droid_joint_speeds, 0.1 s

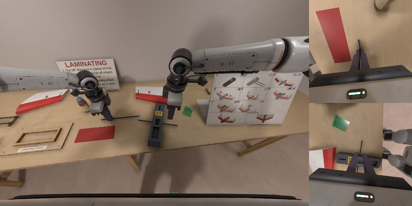R joints 103 25 -106 102 -81 77 -6, 432 -76 103, 0 0 -100, -99 16 0, 22. L joints 102 45 -124 98 -84 63 -33, 470 255 12, 0 0 -100, 99 12 0, 5. Torso joints 391. Base. Head 0 49. Camera 148 0 508, 66 0 -75, 0 -100 0

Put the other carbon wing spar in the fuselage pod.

[-0.02, -0.02, 0.03, -0.02, -0.01, 0.02, -0.29, 0.83, 0.13, 0.05, 0.05, 0.06, 0.07, 0.13, -0.01, 1.00, 0.001, 0.000, 0.000, 0.00, 0.00, 0.00]
